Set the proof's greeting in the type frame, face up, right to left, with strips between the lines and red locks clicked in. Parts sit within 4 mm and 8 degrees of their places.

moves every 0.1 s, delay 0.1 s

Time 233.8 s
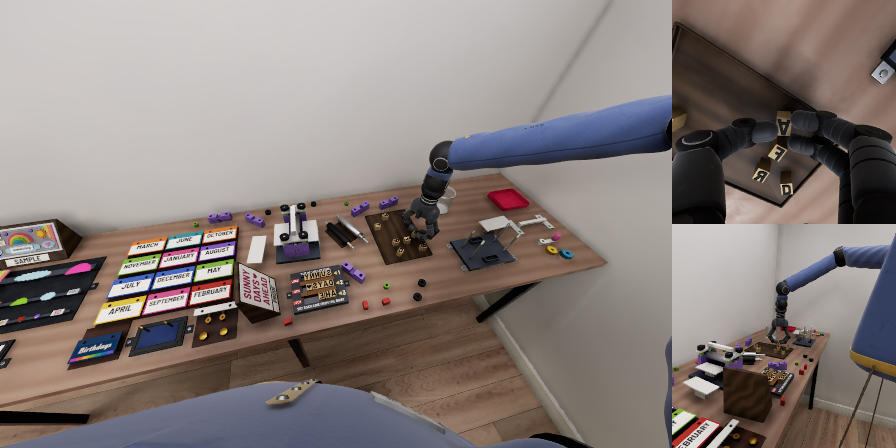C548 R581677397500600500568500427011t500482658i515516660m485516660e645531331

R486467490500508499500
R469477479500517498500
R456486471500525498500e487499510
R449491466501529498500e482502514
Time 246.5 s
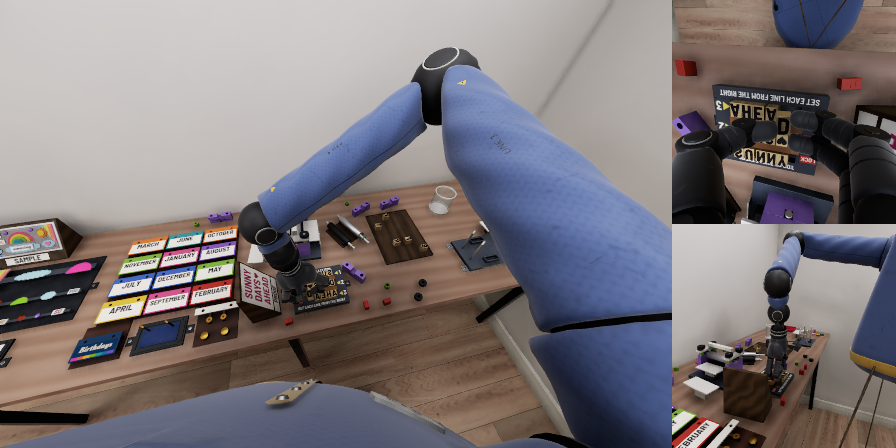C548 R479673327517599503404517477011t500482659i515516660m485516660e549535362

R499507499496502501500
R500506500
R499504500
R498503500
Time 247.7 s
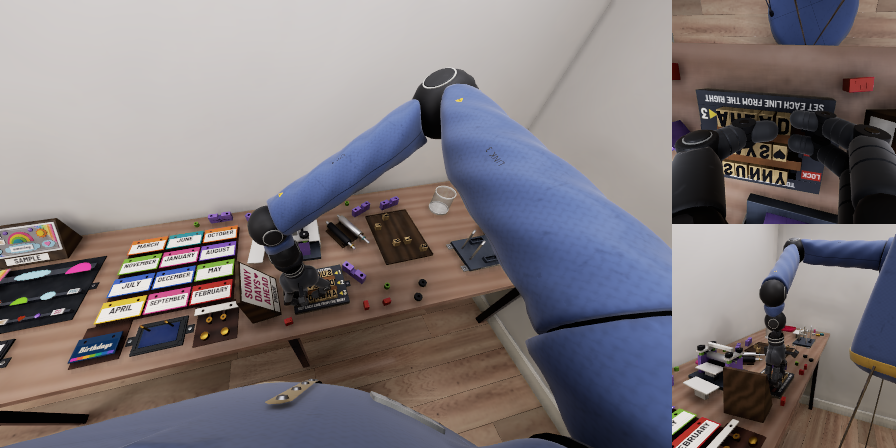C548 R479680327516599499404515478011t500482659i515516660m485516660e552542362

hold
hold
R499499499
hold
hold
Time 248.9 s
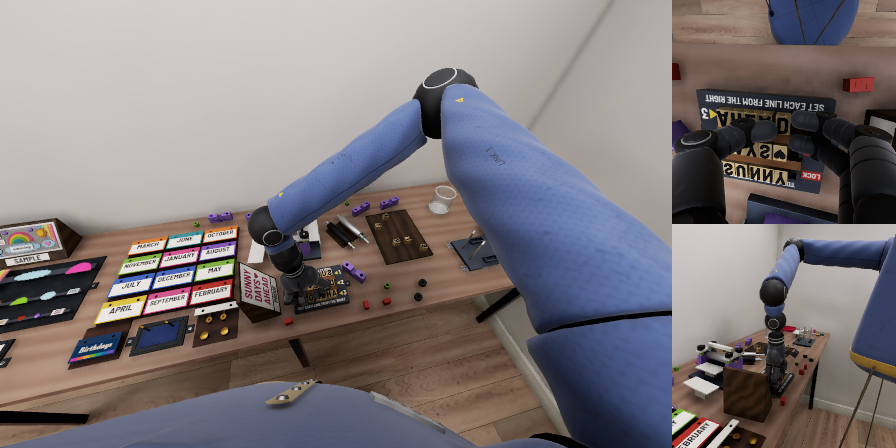C548 R479680327516599499404515478017t500479659i515519660m485518660e552542362

hold
Rm500502500
R500497499
R500491499
R501485499500497500500t500501500
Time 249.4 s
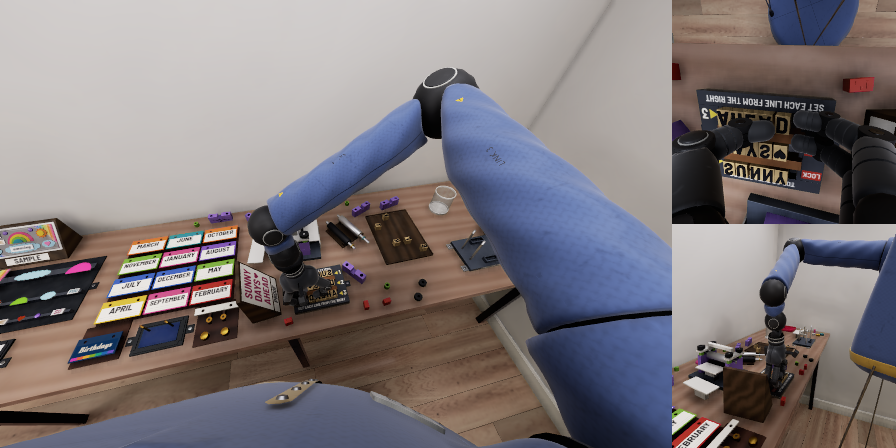C548 R479679327516599499404515478019t500478659i515520660m485520660e552541362

R505482499498489500500
R510483498497480501500
R514490498496472502500
R516496498495468502500e518488498
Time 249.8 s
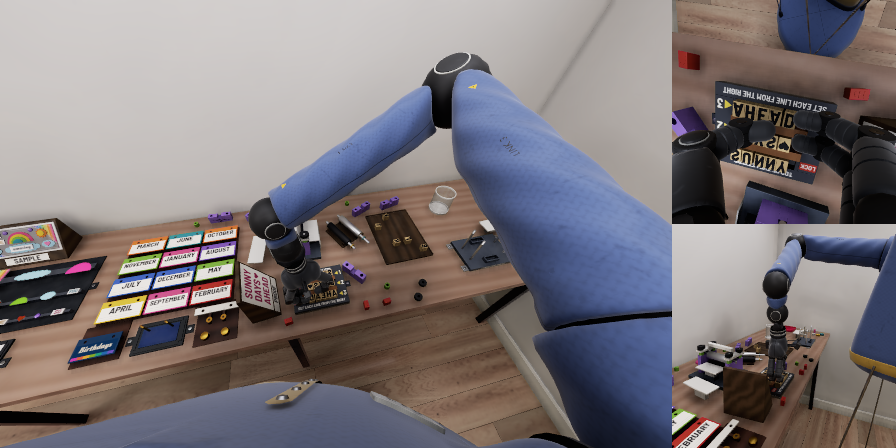C548 R483672326515599499411513457018t500479659i515520660m485520660e558534362

R517499497495467502500e518489498
R517499498496467502500
R517499498496466502500
R517499498496466501500
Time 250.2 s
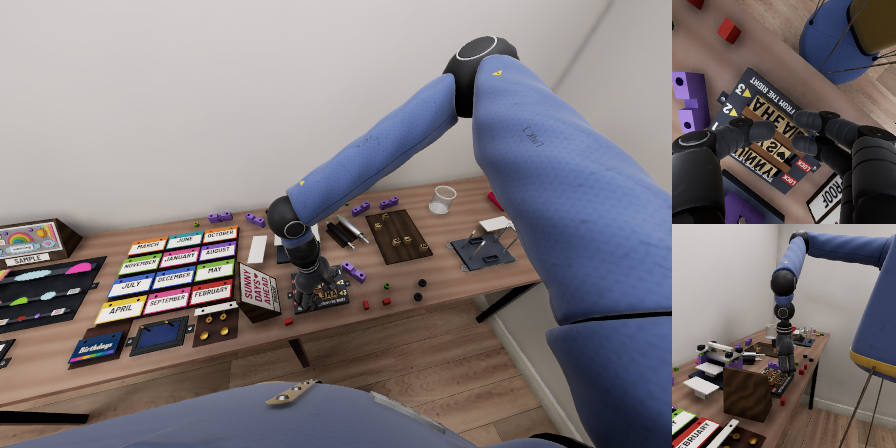C548 R490672326512599499444506418018t500479659i515520660m485520660e566530361

R517499497496466501500e518492497
R516499497496466502500e519491496
R517499498496466502500
R517499498497467502500
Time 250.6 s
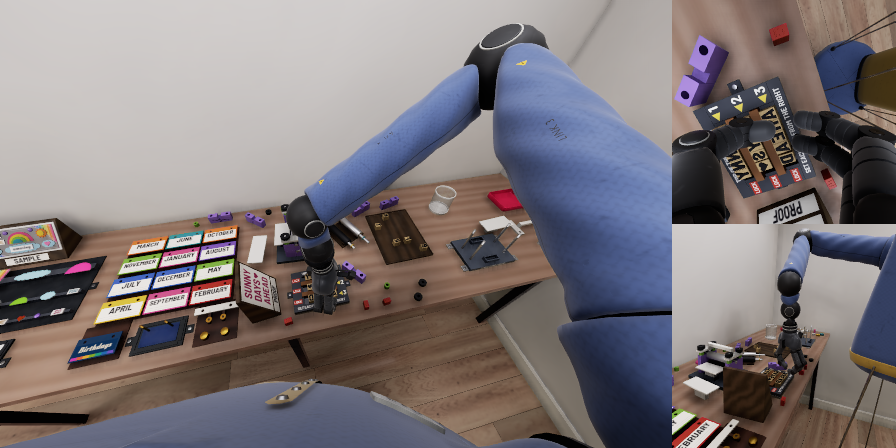C548 R498672325509600499493500400018t500479659i515520660m485520660e573525360

R516500497497466502500
R517500497498466501500e518494496
R517500498498466501500e521493496
R516500498498466502500e523495495
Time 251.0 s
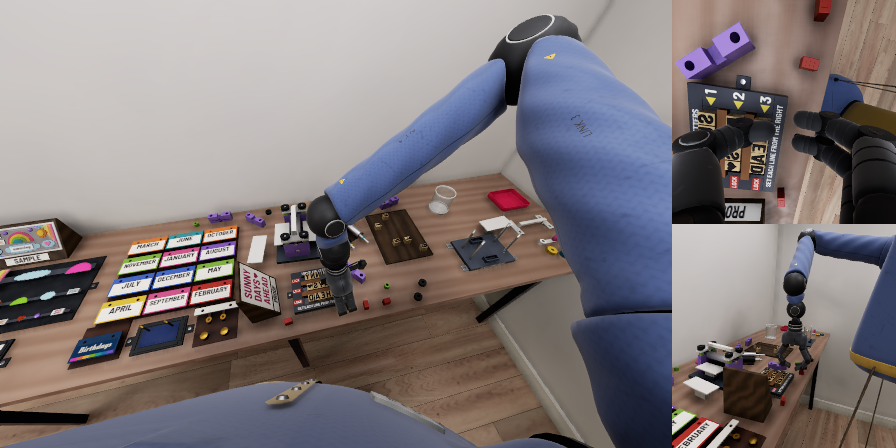C548 R506672324507600500544497410018t500479659i515520660m485520660e582523358

R517500498498466502500e524496494
R516500497498466502500e524497494
R517501497498466501500e523497494
R517501497499466501500e523497494
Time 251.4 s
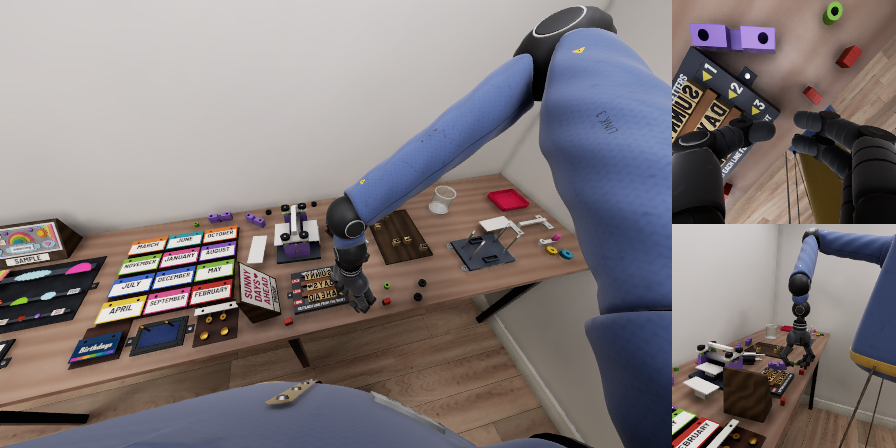C548 R514673324504600499583497445018t500479659i515520660m485520660e591521356

R516500498499466502500e524498492
R516501498499467502500
R516503498500468501500
R513504498500473501500e528514494
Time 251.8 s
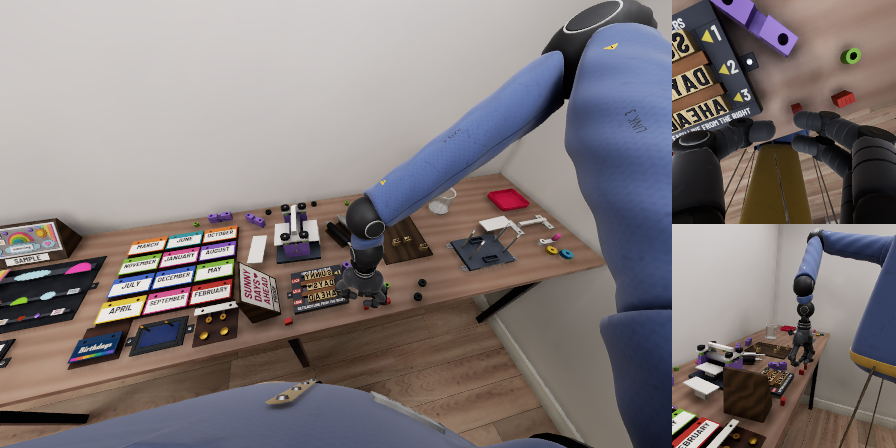C548 R521674323501600500600499494018t500479659i515520660m485520660e600520353

R507507498500482501500e526522496
R504508498500491500500e518521498
R501504499e509512499
R499500499500499500500
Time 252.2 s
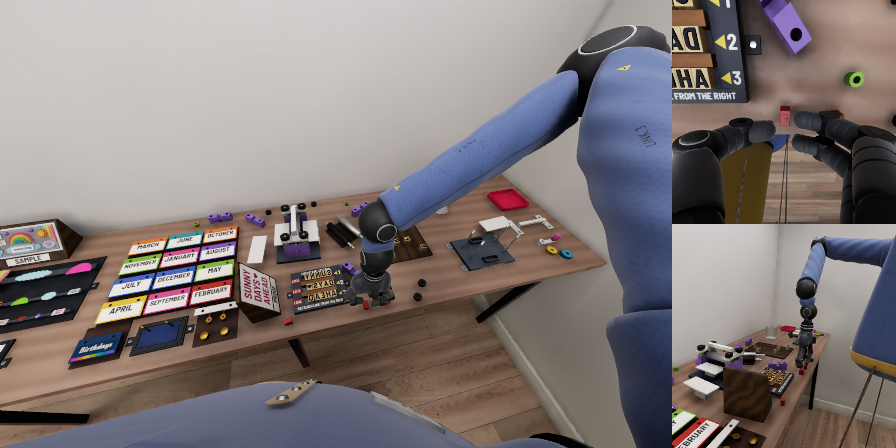C548 R525677323500600500598500517018t500479659i515520660m485520660e607528352

hold
hold
R499503499
R499508499
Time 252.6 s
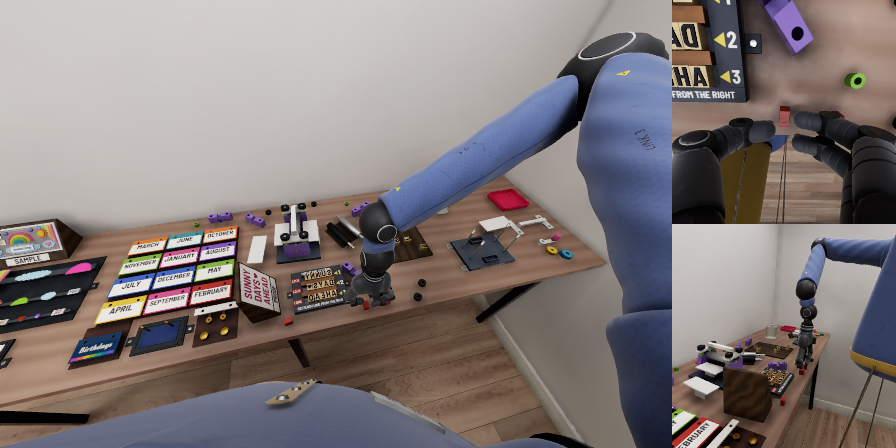C548 R525677323500600500598500518018t500479659i515520660m485520660e608529352

R499511499501500499500
R499510499
R499508499
R499506499
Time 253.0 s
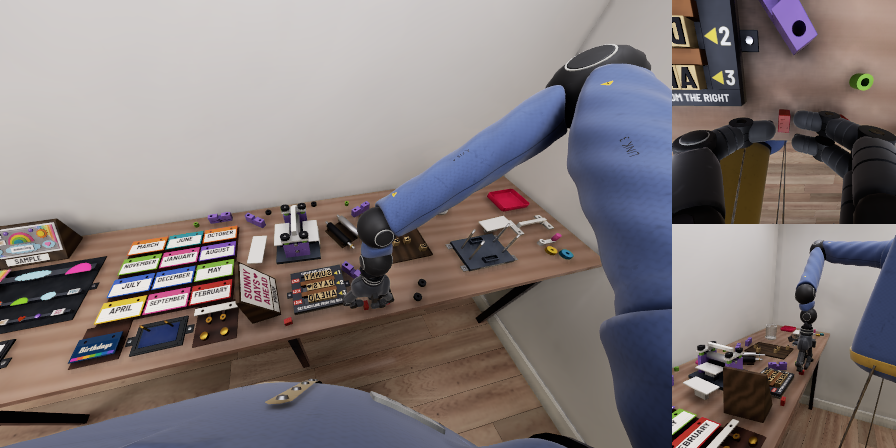C548 R525682323500600500598500518018t500479659i515520660m485520660e606533353

hold
hold
hold
hold
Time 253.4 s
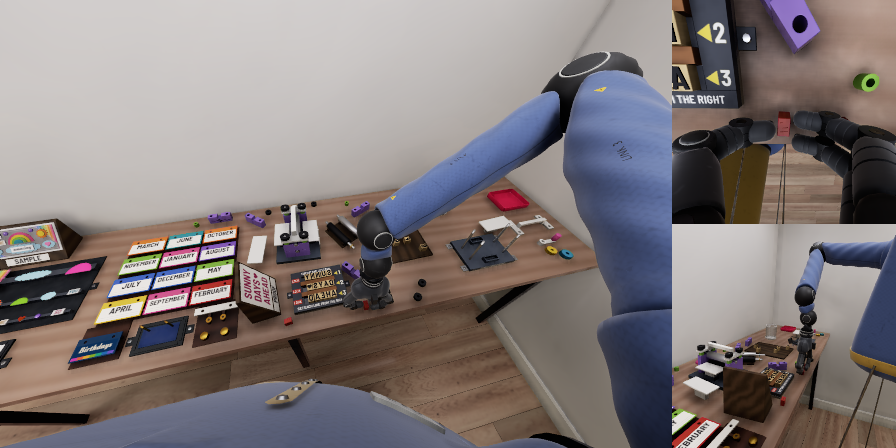C548 R525683323500600500598500518018t500479659i515520660m485520660e606534353

Rt500504500i500496500m500496500
Rt500505500i500495500m500495500
Ri500495500m500495500
Rt500504500i500495500m500495500
Rt500498500i500498500m500495500
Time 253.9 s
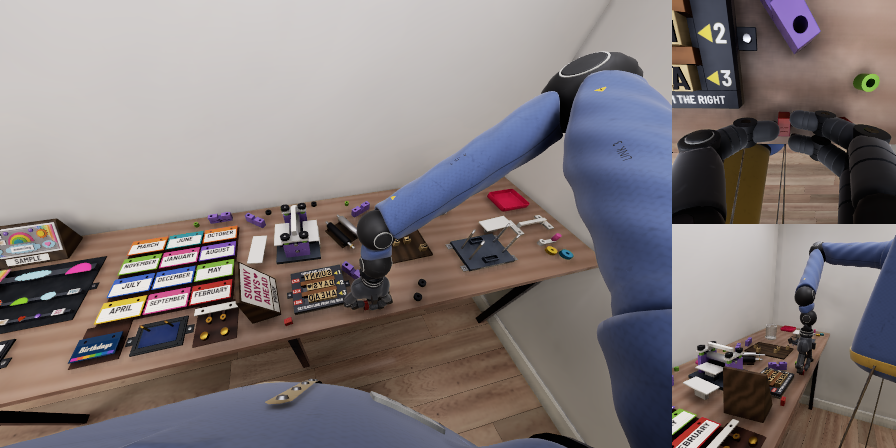C548 R525683323500600500598500518009t500483659i515515661m485515661e606534353

Rt500499499i500499499m500499499
Rt500502498i500498498m500499498
hold
R499498499
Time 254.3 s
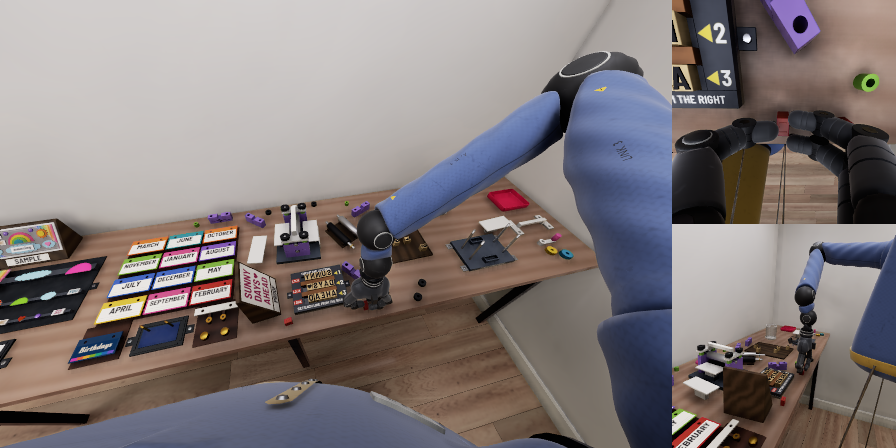C548 R525683323500600500598500518008t500483658i515514659m485514660e606534353

R499492499m500499500
R499484499i500498500
R498474499
R495468500t500502499m500498499e503471494
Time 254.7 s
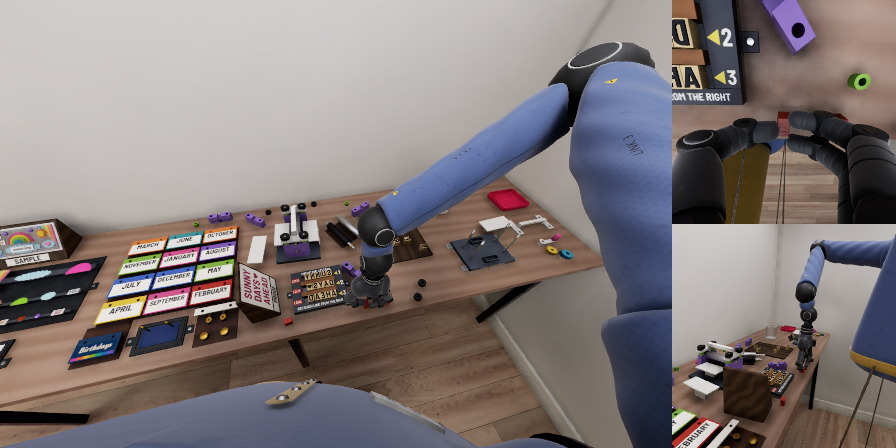C548 R525677322500600501598500518008t500483658i515514660m485514660e607528352

R482469507e488471498
R466475513500499499500t500503499i500497499e471477505
R452484518500498498500e458488511
R445492522e450496512
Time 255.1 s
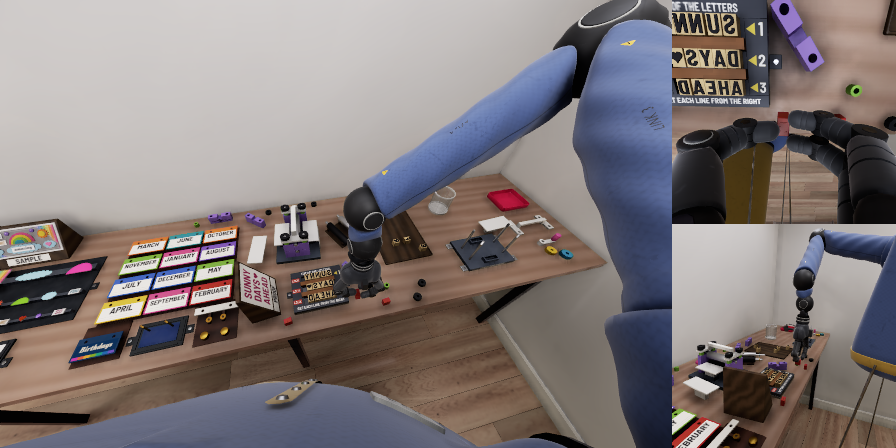C548 R512666328501600501598498520008t500483658i515514660m485514660e594518354

R442497523500499498500i500496498m500498499e448500512
R443498522t500504498e449503509
R443501521501499499500e450506508
R446503521501498499500e451508506
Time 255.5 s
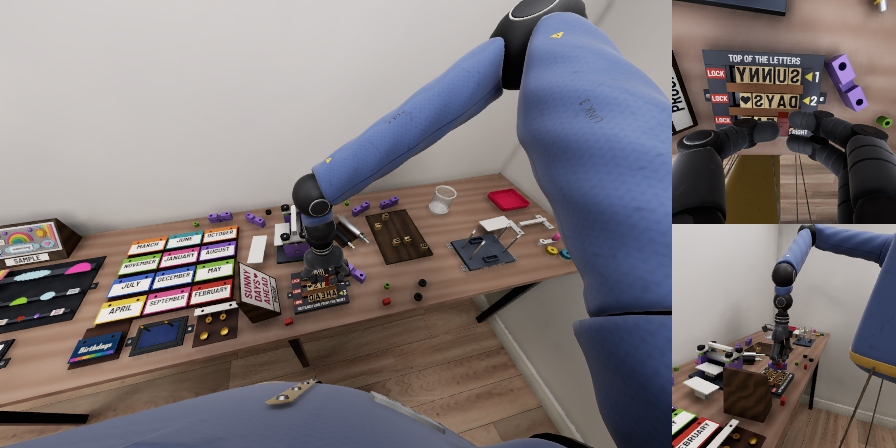C548 R487666338504600501598496521008t500483658i515514660m485514660e569518358

R451508519e457512505
R459512516501499500500
R477514509
R491514502501500500500
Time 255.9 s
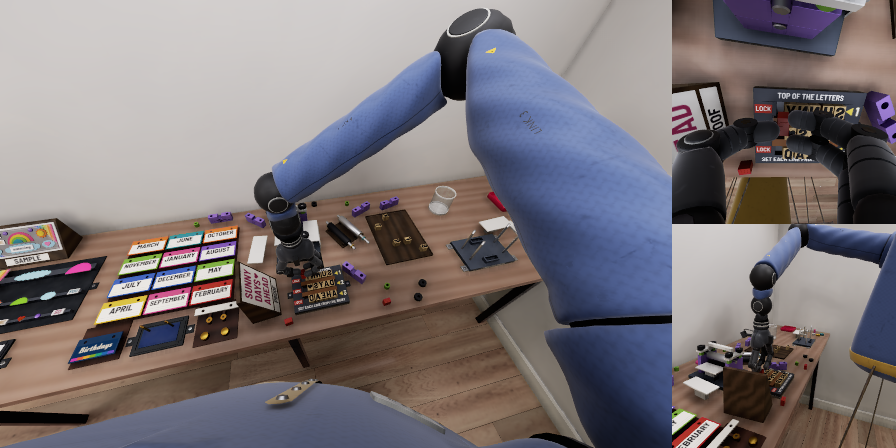C548 R470671345506600501597494523008t500483658i515514660m485514660e554524360

R499508500
R501502498
hold
hold
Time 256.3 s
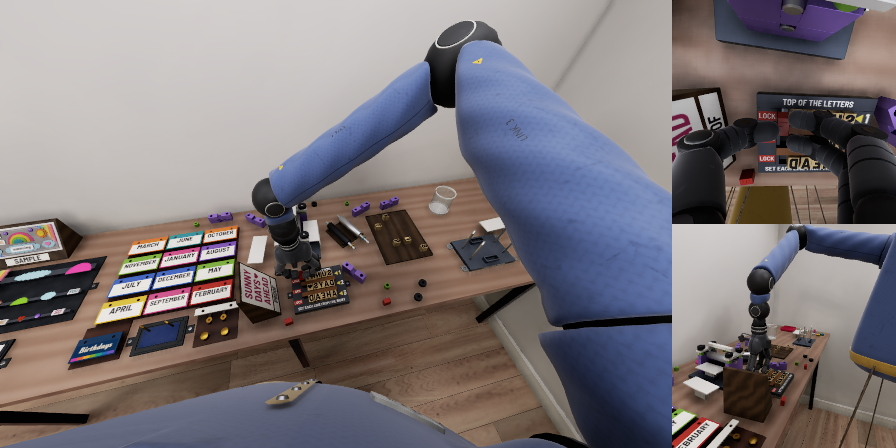C548 R470673345506600501597494522008t500483658i515514660m485514660e552526360

R500501499501498499500
R500504500502497498500
R500505499
R500505498
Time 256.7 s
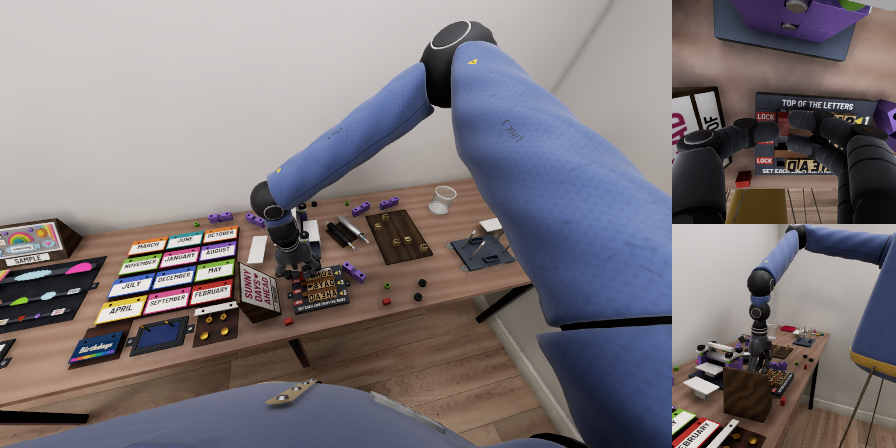C548 R470675345507600503597492525008t500483658i515514660m485514660e550526360

R501504498
R501502499
R502501499
R502500499
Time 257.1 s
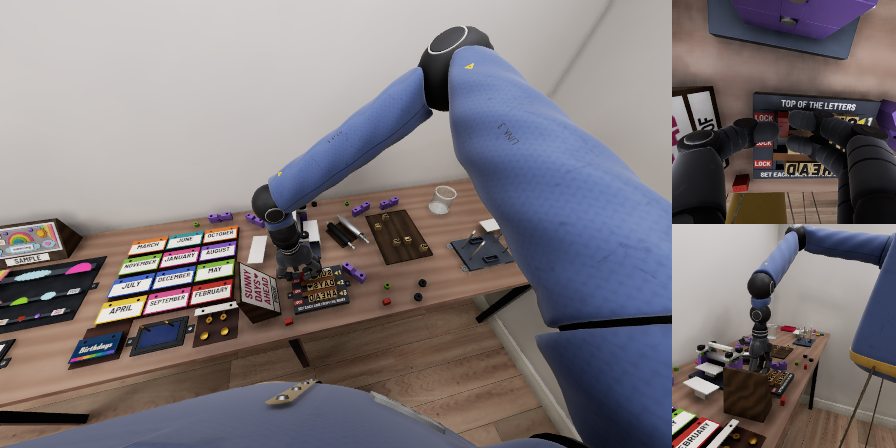C548 R471677345507600503597492525008t500483658i515514660m485514660e550528360

R502500500
R501500500
R500502499
R499504499
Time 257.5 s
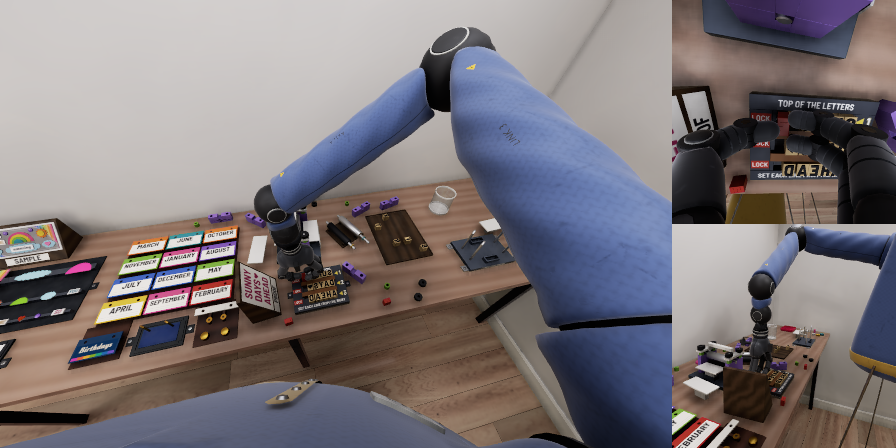C548 R472678345507600503597492525008t500483658i515514660m485514660e551528361

R499505500
R499505500
hold
R500501499
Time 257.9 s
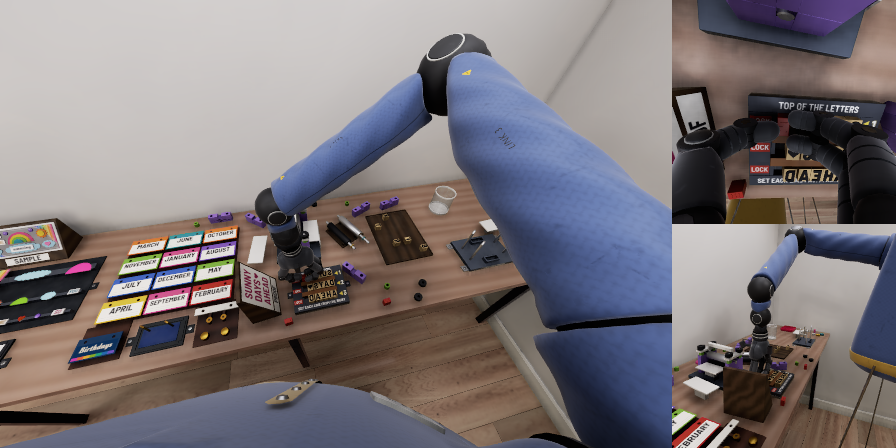C548 R471680345507600503597492525008t500483658i515514660m485514660e550530361

R500500499i500495497m500498500
hold
Rt500503499i500497498m500499500
Rt500501500i500499500
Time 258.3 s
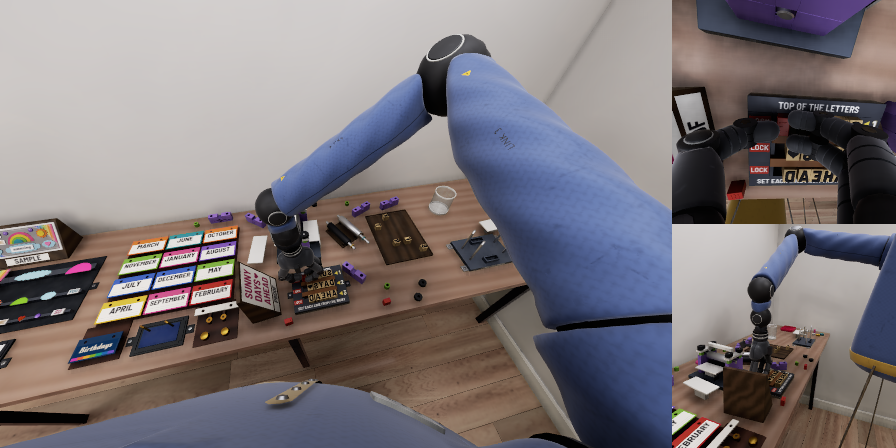C548 R472680345507600503597492525008t500483659i515513660m485514660e550530361

Rt500499500i500501500m500501500
Rt500498500i500503500m500503500
Rt500496500i500504500m500504500
Rt500496500i500505500m500505500
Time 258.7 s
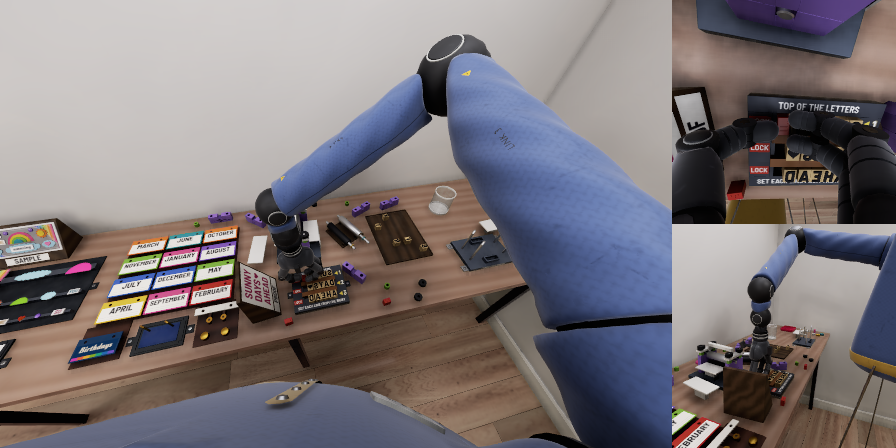C548 R472680345507600503597492525012t500481659i515515660m485515659e550530361

Rm500504500
Ri500503500m500504500
R500498499500500499500i500502501m500501501
R502496500501500497500i500502501
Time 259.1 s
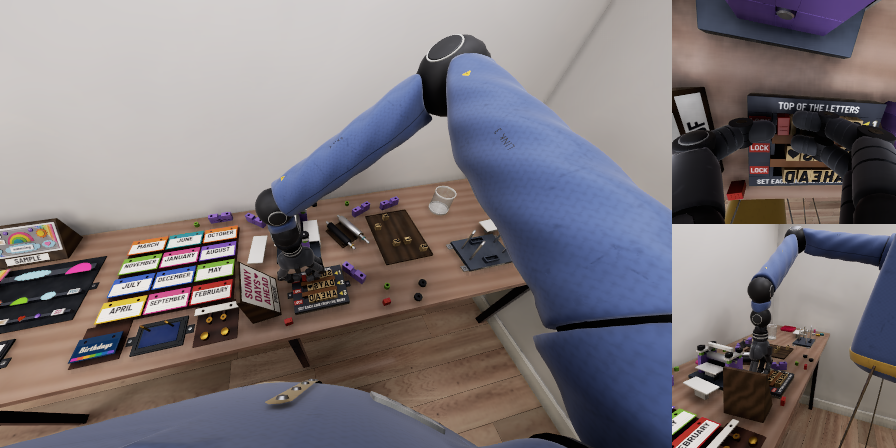C548 R472680345508600503597492525018t500479659i515519660m485520660e550530361

R504493501501501495500i500501500
R507493501501502493500
R510494501501502491500
R507500500501501494500
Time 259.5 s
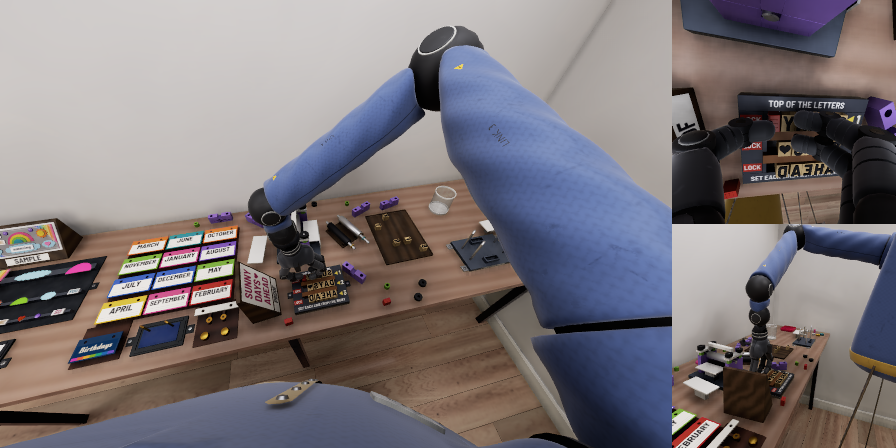C548 R476677346517598504596482523019t500478659i515520660m485519660e544527360

R502505499500500497500
R501507499
R500506499
R500508499
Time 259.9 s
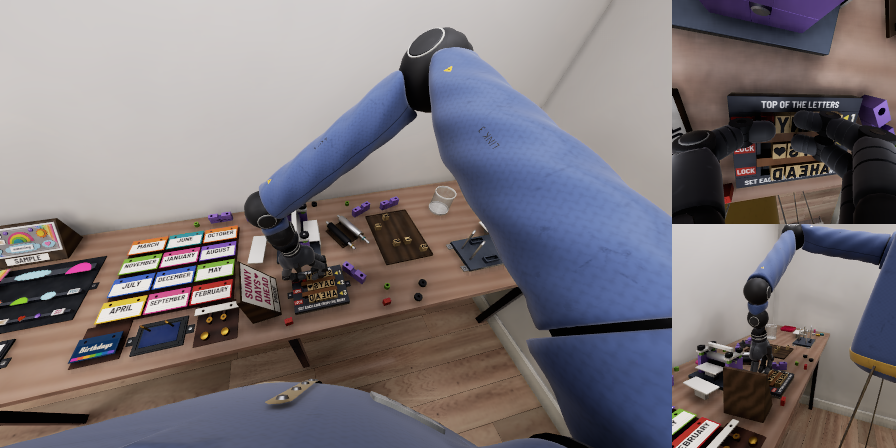C548 R476680346520598504595480523017t500480657i515520660m485519660e542528360

R501509499e504517503
R502511500t500497504e507522504
R503512500t500496506e504521503
R503512500t500495507m500501501e500517502
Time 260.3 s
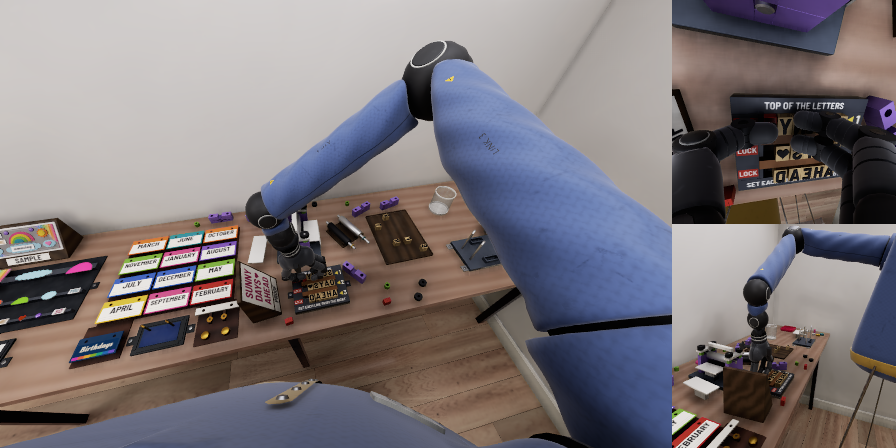C548 R475680347518598504596481523015t500482654i515520659m485519659e545533362

Rt500494508i500500501m500501501
R504512500501500498500t500493509
hold
Rt500492510
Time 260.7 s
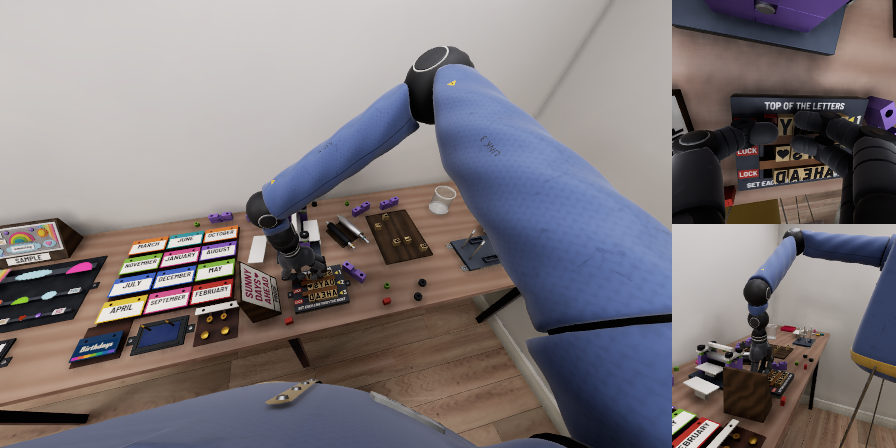C548 R476680347518598505596481523015t500482654i515520659m485519659e546534362

R504511500t500492508m500501501
R504504500t500496505i500499500m500499500
R504495500t500499503i500497499m500497499
R502482499t500503501i500495498m500495498
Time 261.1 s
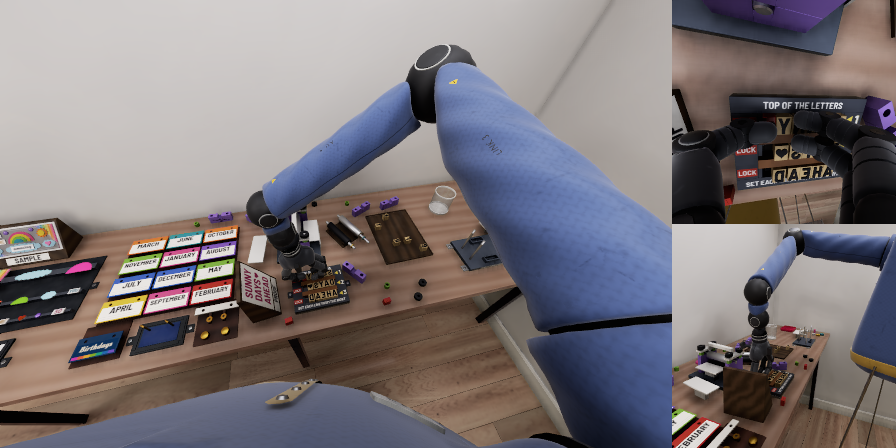C548 R476679346519598505596481523016t500480657i515519660m485518659e546532361

R502471498501501499500t500499502i500500501m500501501
R513474494502509501500i500502501
R527484490503518502500
R542494486503525504500t500499500
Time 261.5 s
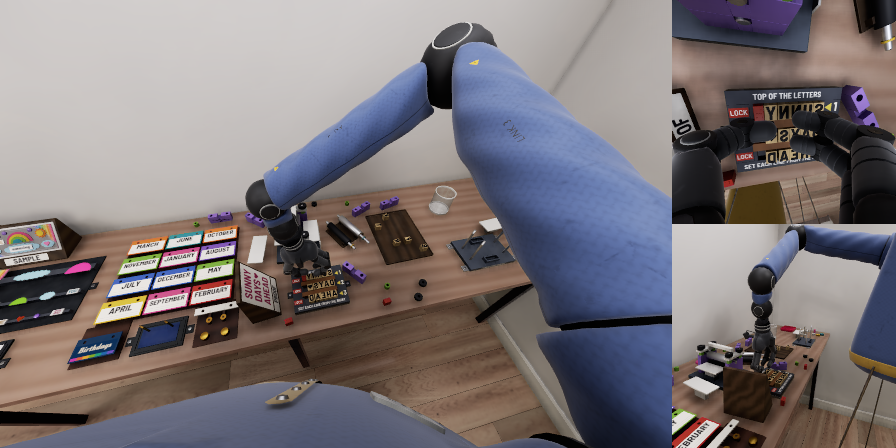C548 R483669344518598505598482508017t500479659i515519660m485519660e555526361

R552500484504532506500
R556503483504534506500e572509495
R556503482503535505500e573508491
R554503481502535505500e574510486
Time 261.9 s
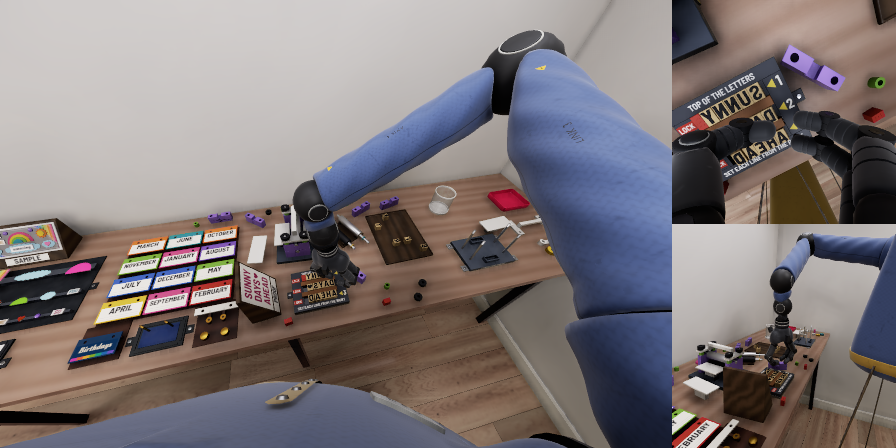C548 R506670337511599503590492458018t500479658i515519660m485519660e586530358

R553504481502535505500e575512481
R551504483501533505500e573510476
R549504485500531504500e571510472
R544504486500528503500e566513470
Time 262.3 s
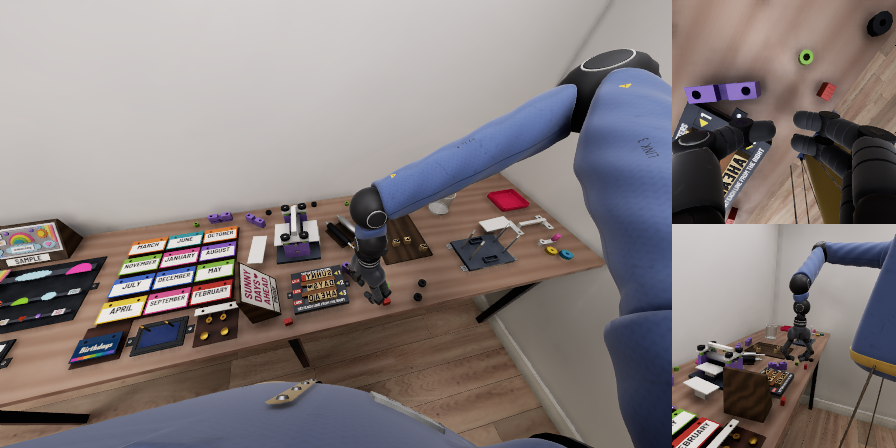C548 R529673330503600501558499418018t500479658i515519660m485519660e618534349

R538505487500525503500e557511470
R526507491499517502500
R513510495499509501500
R504507498500504500500
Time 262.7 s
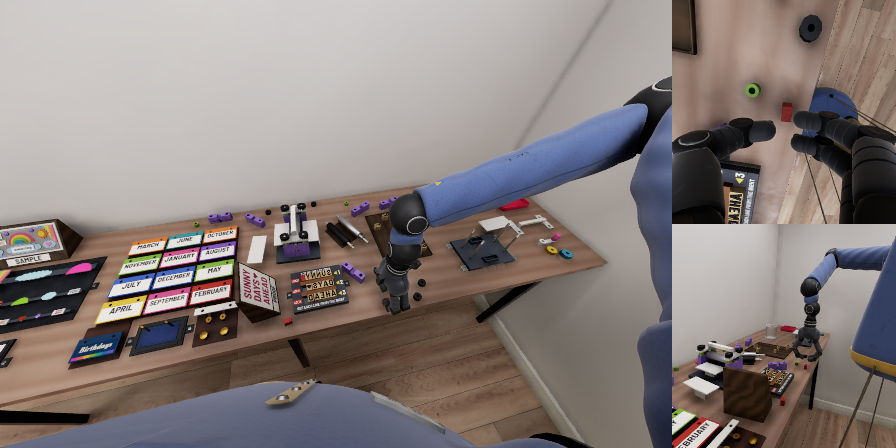C548 R541676326500600500533500406018t500479658i515519660m485519660e635539340

R500502499
hold
R499499499
hold
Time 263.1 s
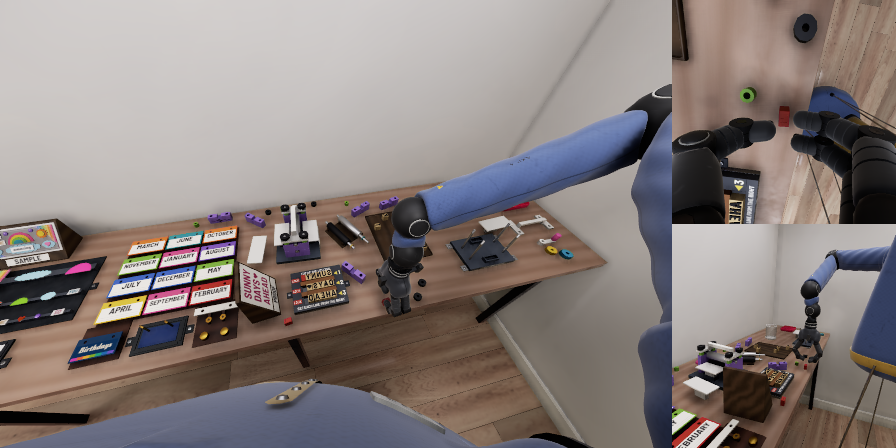C548 R542677326500600500532500405018t500479658i515519660m485519660e636540339

R499503499
R498508499
R498510499499500499500
R498511499
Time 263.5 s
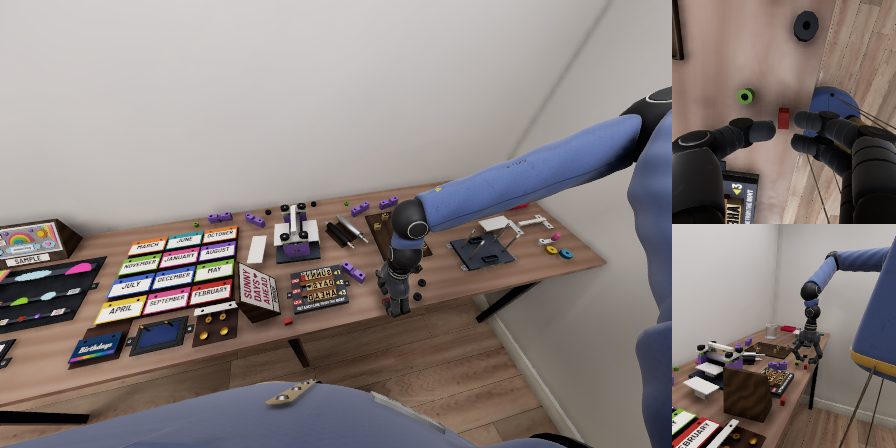C548 R542680326500600500532500405018t500479658i515519660m485519660e635542340

R498509500500500500500
R499506499
R500503498
R499501499
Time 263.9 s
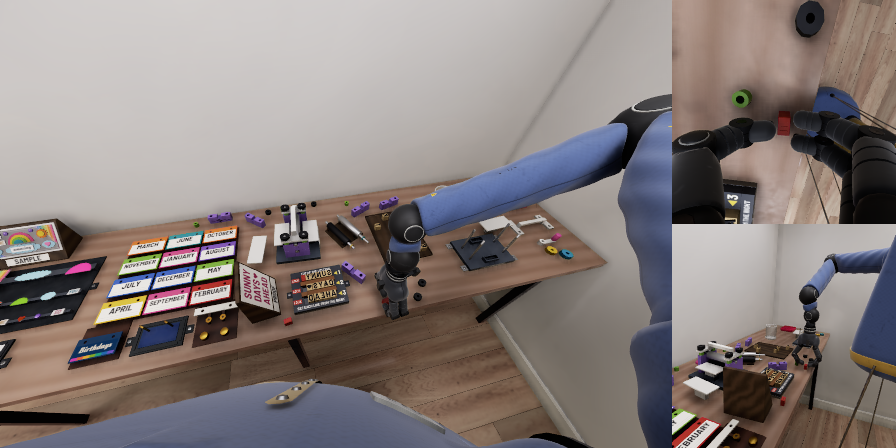C548 R542683326500600500532499405018t500479658i515519660m485519660e635545340

hold
hold
Rt500503500i500498500m500497500
Rt500505500i500495500m500495500
Rt500505500m500495500
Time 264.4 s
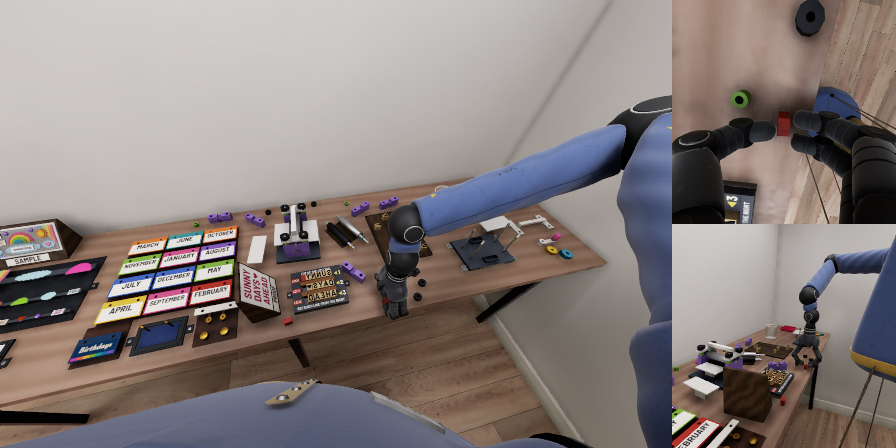C548 R542684326500600500532500405015t500481658i515518660m485518660e635546340

Rt500504500i500495500m500495500
Rt500499500i500499500m500499500
Rt500500499i500499499m500499499
R499499499t500502498i500498498m500498498
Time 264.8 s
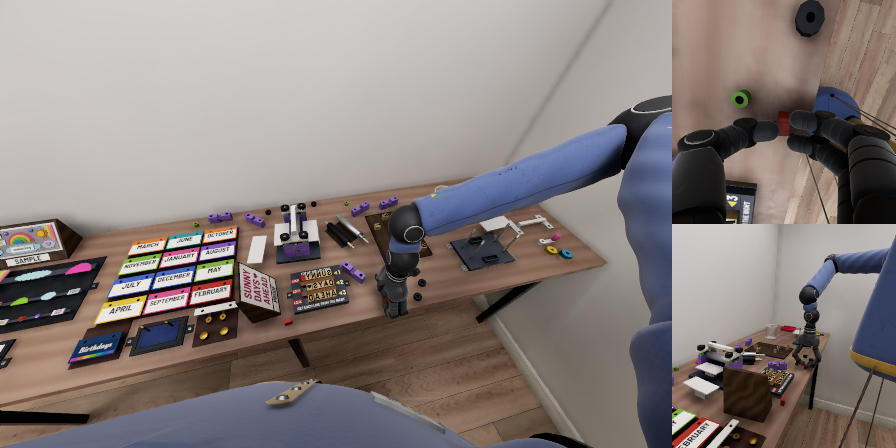C548 R542683326500600500532500405010t500482659i515515660m485515661e635546340

R499493499
R499484499t500503499i500498499m500498499
R498475499i500498500m500497499e503478496
R497468499500499500500t500503499e503471495
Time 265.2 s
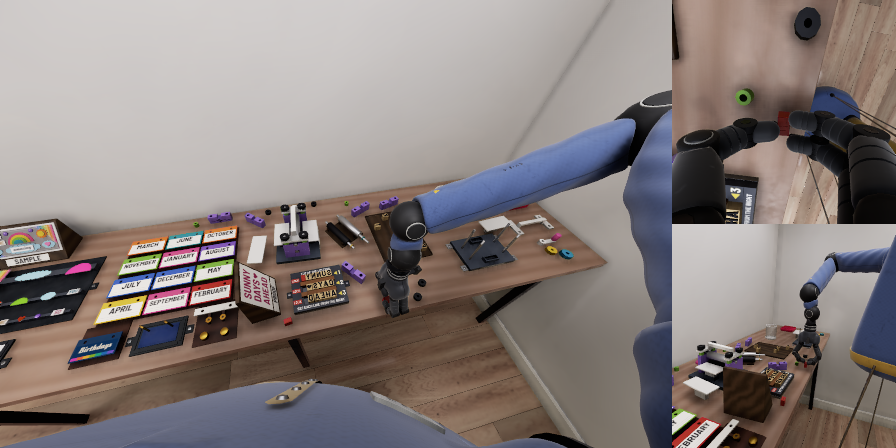C548 R542677326500600500532500405008t500484658i515514659m485514660e635540340

R484468501501491500500
R469473503501482499500i500497499
R454483506502474498500m500496499
R443490507503467498500e441491529
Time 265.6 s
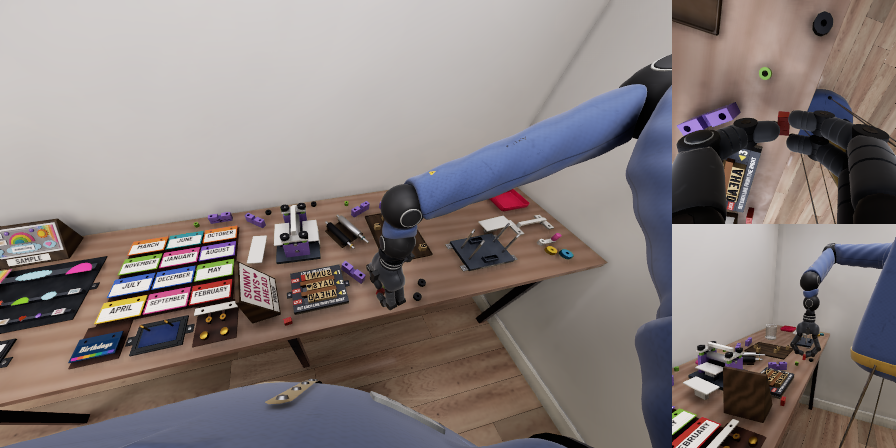C548 R527666328501600503561502420008t500484658i515514660m485514660e621530346

R440495506503464498500e434493527
R440496505503465498500e435495523
R442498506503465497500e435498519
R441500506504464497500e436499516
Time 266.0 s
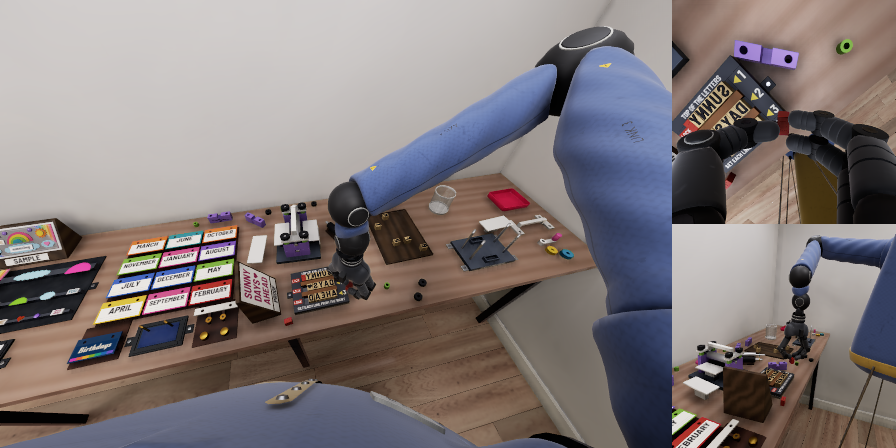C548 R504665331502600507591501458008t500483659i515514660m485514660e590527357

R441502506504466497500e439500512
R442504506503466496500e438501508
R450507505502470496500e447504504
R459509504502476497500e458506502
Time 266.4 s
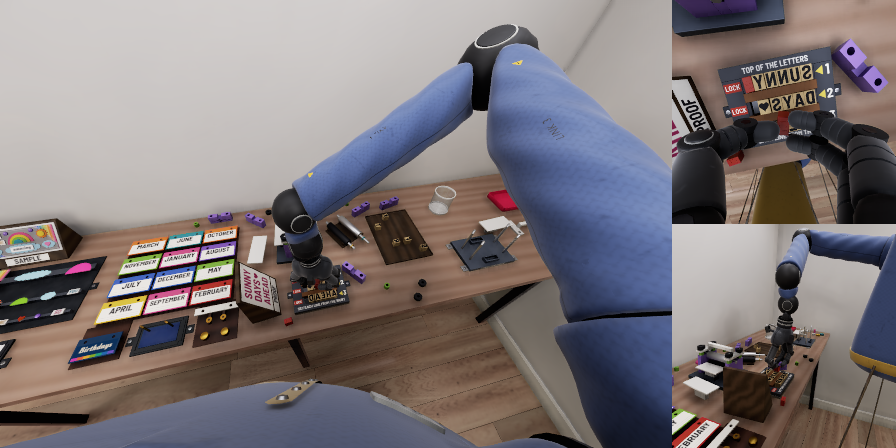C548 R480667333503599513600496508008t500483659i515514660m485514660e561527361

R475512502502485499500e474509501
R488515500501493500500
R497510500501498501500
R500503499
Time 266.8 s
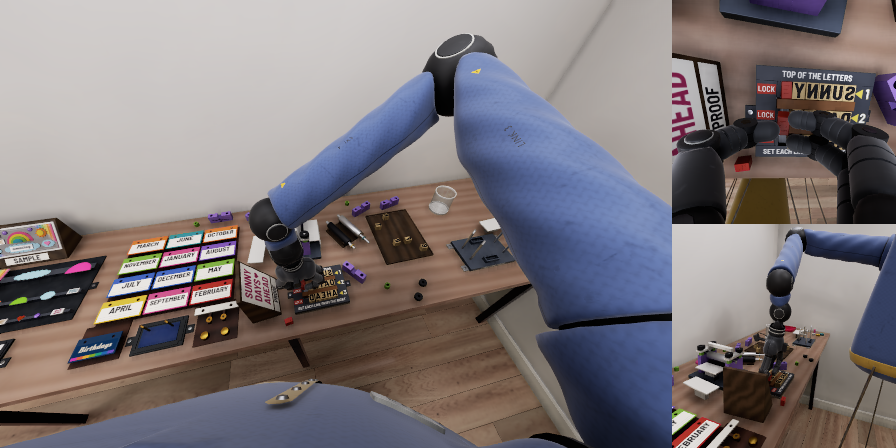C548 R473672334503599515597494523008t500483659i515514660m485514660e553531361

hold
hold
R500502499501498500500
R501504500502497500500
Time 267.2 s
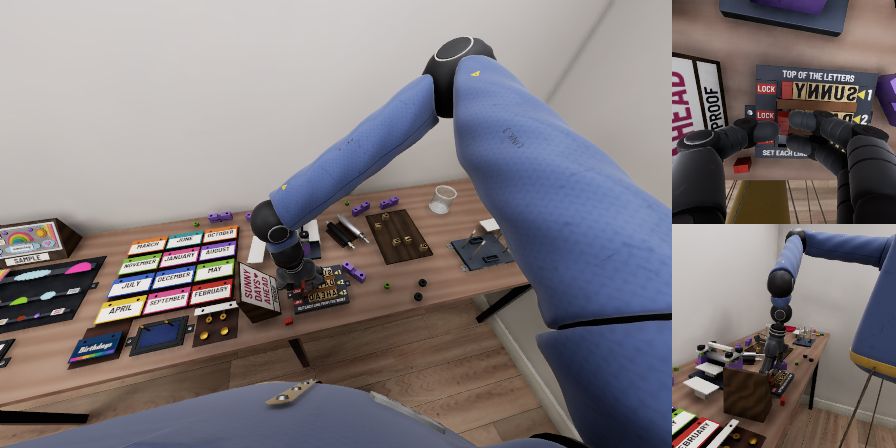C548 R473673334502599516597494525008t500483659i515514660m485514660e553531361

R501505499
R501504499
R501503499499500499500
R501501500497500499500
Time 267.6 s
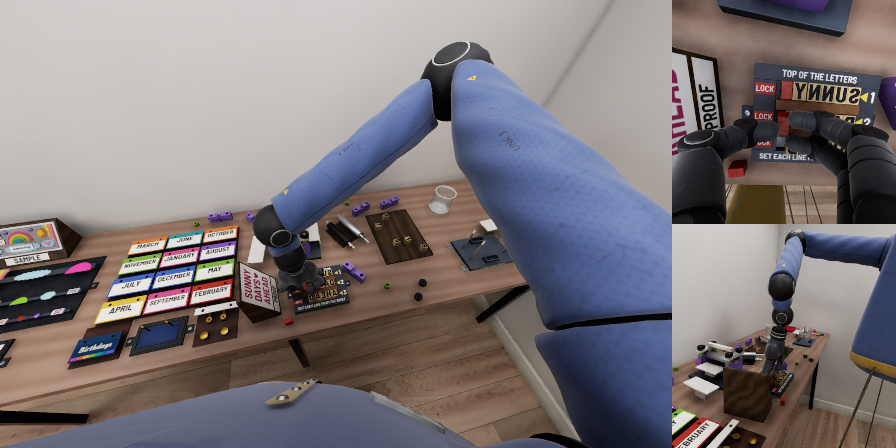C548 R474675334502599516597494525008t500483659i515514660m485514661e553533361

R500501501495500499500
R500502501493501498500
R499502502493501498500
R499502501494500499500
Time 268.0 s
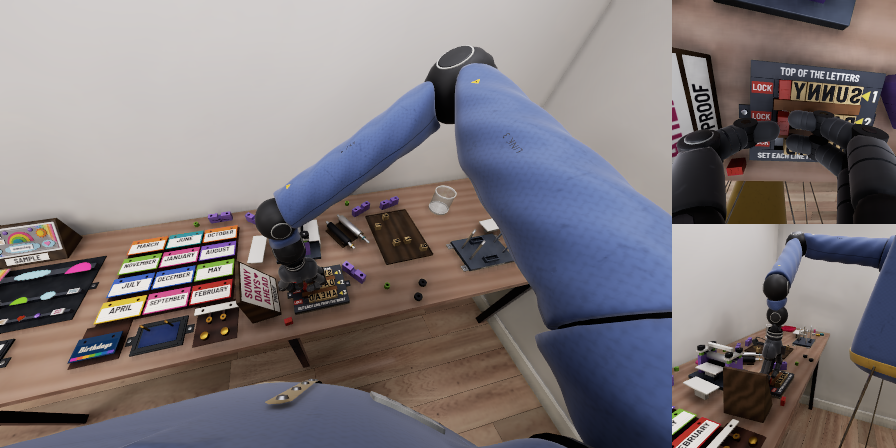C548 R474676335504600507597494525008t500483659i515514660m485514661e556534362

R499504500
R499505500499500500500
R498505499
R499504499
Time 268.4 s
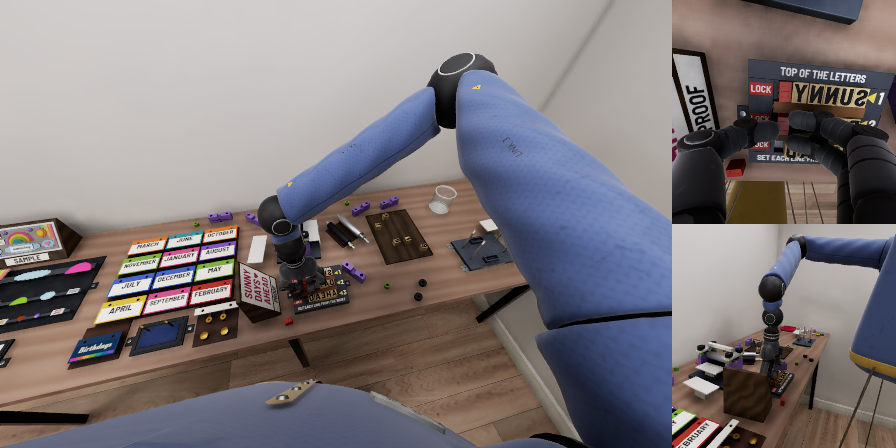C548 R474678335505600504597495526008t500483659i515514660m485514661e557537362

R499503499
hold
hold
hold
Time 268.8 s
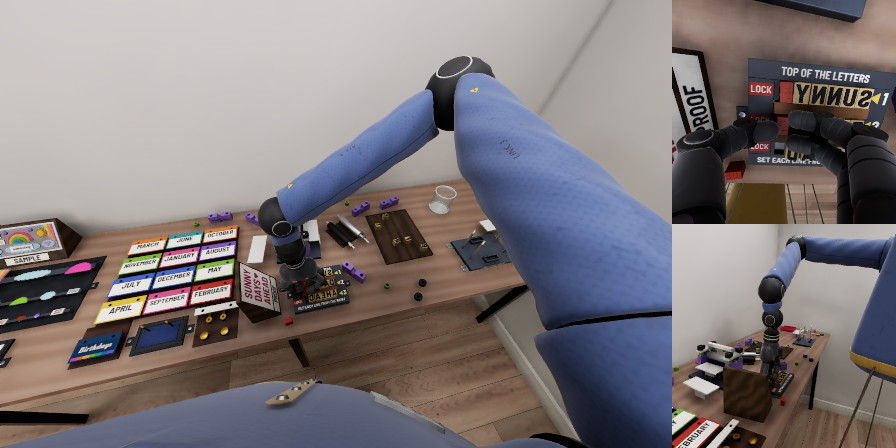C548 R474679335505600504597495526008t500483659i515513660m485513660e556537362

Rt500502499i500499500m500499500
Rt500501500i500500501m500499500
Rt500498500i500502500m500502500
Rt500497500i500503500m500503500
Rt500495500i500505500m500505501
